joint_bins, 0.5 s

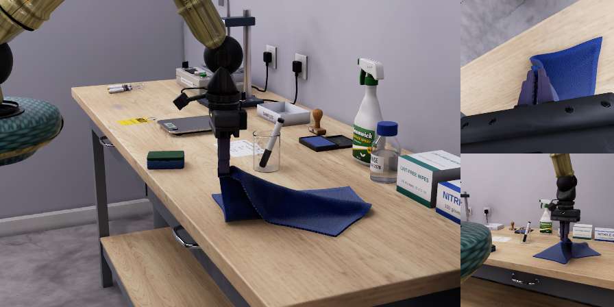R joints 24 43 1 109 -1 29 -9, 491 -188 122, -1 0 -100, 23 97 0, 5. Torso joints 830. Camera 29 -1416 536, 35 89 -28, 93 -36 -1

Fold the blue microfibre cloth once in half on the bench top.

122 129 127 130 129 125 132 12 128
